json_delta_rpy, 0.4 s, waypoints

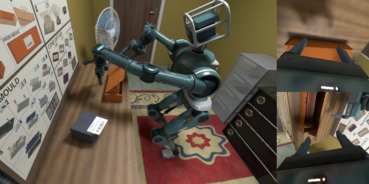R 471 -89 210, 69 1 -72, 63 48 61, 85. L 624 28 105, 1 -21 -98, -2 -98 21, 100. Base. Camera 485 792 634, -12 -76 -64, -99 6 11

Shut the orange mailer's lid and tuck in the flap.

{"right": {"position": {"x": 0.9, "y": 85.2, "z": -1.3}, "rotation": {"roll": 0.1, "pitch": -1.9, "yaw": -0.2}}, "left": {"position": {"x": -5.6, "y": 1.1, "z": -59.4}, "rotation": {"roll": 0.0, "pitch": -0.1, "yaw": 0.0}}, "base": {"forward": 0.1, "left": 0.0, "turn_left": 0.0}}
